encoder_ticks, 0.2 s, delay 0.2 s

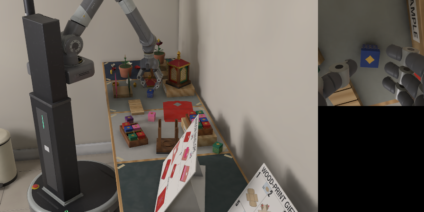R joints 6 34 -28 123 23 33 -9, 449 -231 81, 2 -3 -100, 55 -83 4, 44, tips 0 -35 176, 30 32 178, 0 33 178, -30 32 178. Torso joints 793. Base. Camera -1174 -1859 1087, 65 62 -45, 69 -72 0
2112,2435,1731,3443,2306,2421,1949,44,0,-35,176,30,32,178,0,33,178,-30,32,178,793,0,0,2048

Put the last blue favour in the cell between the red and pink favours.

2133,2465,1756,3440,2342,2389,1947,44,0,-35,176,30,32,178,0,33,178,-30,32,178,793,0,0,2048
